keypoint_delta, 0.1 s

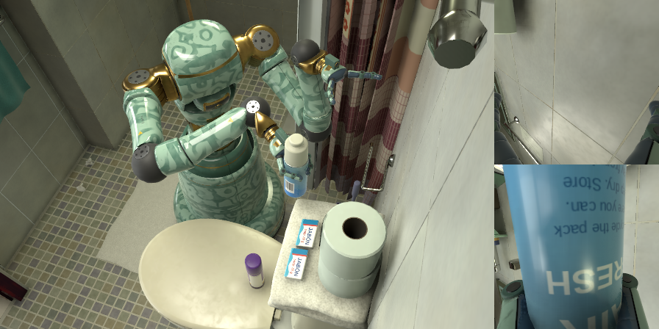R 53 740 486, 56 26 -78, 81 0 58, 10, tips 0 -14 94, 0 7 94. L 172 666 636, 57 -9 -82, 82 8 56, 83, tips 0 64 87, 0 -64 87. Camera 1284, -7 82 57, 100 9 0

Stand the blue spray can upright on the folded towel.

R538478485530504523511504515t500519491i500480490 L500500500500500500500500500t500500500i500500500
